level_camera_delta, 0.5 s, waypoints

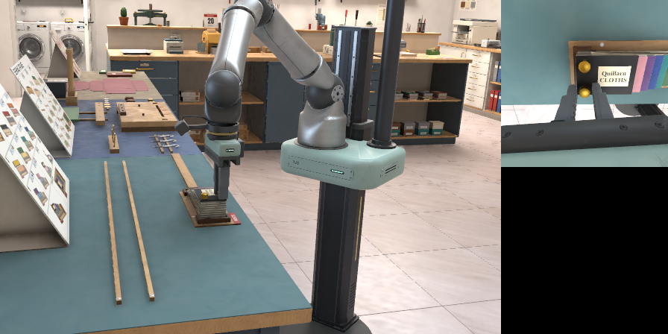R -50 400 1184, 0 100 0, -34 0 94, 21. Camera 471, 1 28 96, 100 -4 0

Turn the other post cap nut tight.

R500501500500501500489
